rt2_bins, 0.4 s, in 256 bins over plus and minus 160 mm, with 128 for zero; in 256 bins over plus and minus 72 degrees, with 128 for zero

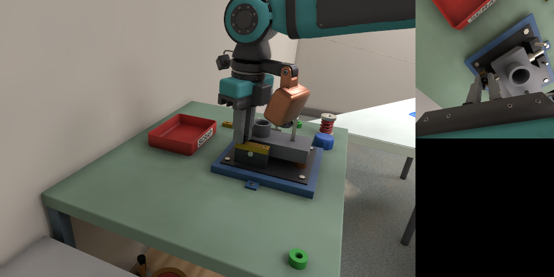R 762 126 933, 0 0 -100, -10 -100 0, 15. Camera 467 611 1190, 56 -71 -43, -77 -63 4

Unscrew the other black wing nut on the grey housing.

0 129 127 128 128 128 129 239
